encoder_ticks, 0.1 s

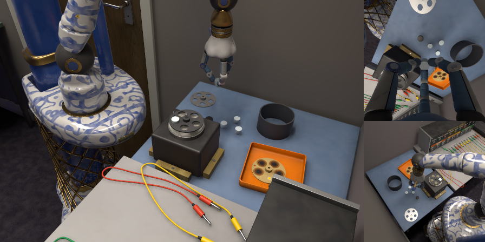R joints -57 17 -11 104 4 59 15, 350 317 960, 0 0 -100, 87 49 0, 18, tips 0 -17 146, 15 9 146, -14 8 146. Torso joints 474. Base. Camera 921 -311 1516, -58 49 -65, 65 76 -1
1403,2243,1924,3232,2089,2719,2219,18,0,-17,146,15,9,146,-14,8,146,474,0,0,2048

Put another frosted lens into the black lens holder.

1455,2192,1904,3275,2081,2731,2151,3,0,-11,143,7,4,142,-6,4,142,474,0,0,2048
